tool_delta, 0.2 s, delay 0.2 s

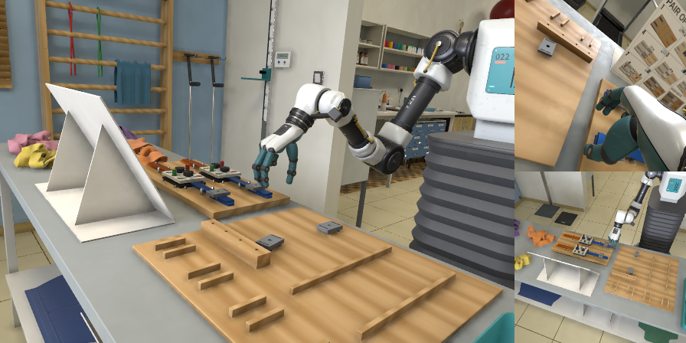R 65 237 885, 0 100 0, -85 0 -53, 59, tips 15 10 125, 24 84 125, 6 84 125, -10 40 65, -21 39 59. Base. Camera 315, 2 24 97, 100 -7 0

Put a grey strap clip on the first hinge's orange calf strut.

R528499501501499505501t500500500i500500500m500500500r500500501l500500500 B500500500
